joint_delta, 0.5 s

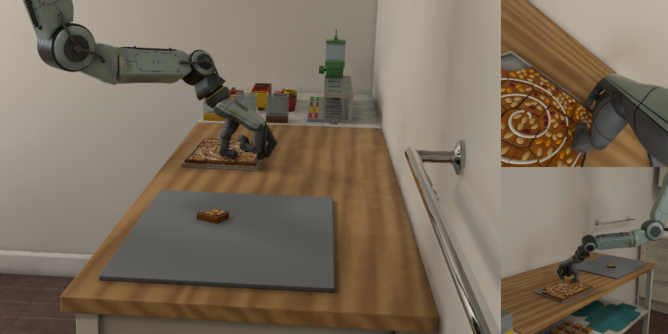R joints -29 13 71 -30 -60 55, 611 214 18, 0 0 -100, 96 -27 0, 29, tips 22 23 129, 22 89 131, 8 52 89, -13 48 79. Torso joints 809. Base. Camera 331 -1643 513, 15 95 -26, 99 -15 1

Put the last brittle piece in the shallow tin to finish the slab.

R523467586473387589501t500500500i500500500m500500500r500500501 B500500500
